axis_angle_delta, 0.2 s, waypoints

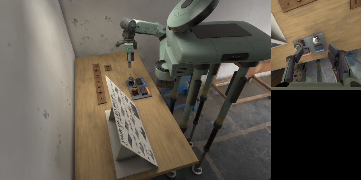R 439 -135 1076, 0 -1 -100, -9 -100 0, 77. Base. Camera 441 821 1657, -2 -76 -65, -100 5 -3

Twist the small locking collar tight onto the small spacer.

position: 0.0 0.0 -0.4; rotation: 0.95 0.08 0.30 0.4; gripper: 12.0
base: 0.0 0.0 0.0
